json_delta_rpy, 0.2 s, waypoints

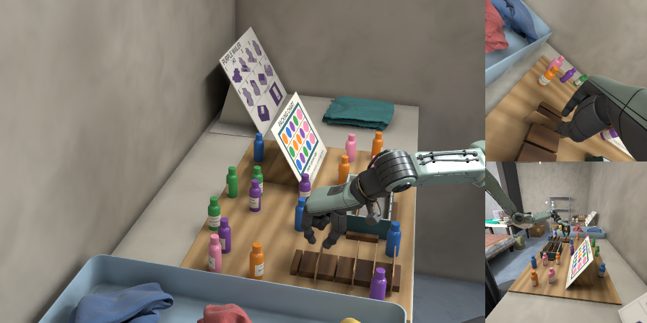R 693 -78 94, -2 -17 -98, 69 -71 11, 4, tips 20 39 149, 21 73 150, 8 53 90, -13 48 79. Base. Camera 1314 937 908, -35 -82 -46, -92 39 0

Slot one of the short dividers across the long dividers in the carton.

{"arm": {"position": {"x": -1.3, "y": 0.8, "z": -12.2}, "rotation": {"roll": 0.5, "pitch": 0.0, "yaw": 0.0}, "thumb": {"thumb_x": 0.0, "thumb_y": 0.1, "thumb_z": 0.0}, "index": {"index_x": -0.1, "index_y": 0.0, "index_z": 0.0}, "middle": {"middle_x": 0.0, "middle_y": 0.0, "middle_z": 0.1}, "ring": {"ring_x": 0.0, "ring_y": -0.1, "ring_z": 0.0}}}
